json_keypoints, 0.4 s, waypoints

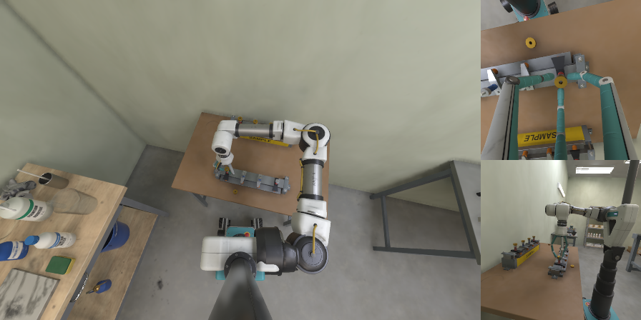R 420 80 104, 0 0 -100, 80 60 0, 32, tips 0 -23 199, 19 11 199, -19 11 199. Base. Camera 61 -3 1025, 41 1 -91, 2 -100 0
{"arm": {"points": [420.3, 79.3, 224.0, 399.4, 63.9, 104.1, 440.7, 95.2, 104.0], "thumb": [0.0, -22.6, 199.3], "index": [19.4, 10.8, 199.1], "middle": [-19.2, 11.1, 199.0]}, "base": [0.0, 0.0, 0.000]}

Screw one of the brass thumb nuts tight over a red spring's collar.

{"arm": {"points": [420.3, 79.1, 224.0, 411.4, 55.2, 103.9, 429.2, 103.8, 104.0], "thumb": [0.0, -21.9, 199.3], "index": [19.0, 10.5, 199.1], "middle": [-19.3, 11.2, 198.9]}, "base": [0.0, 0.1, 0.000]}
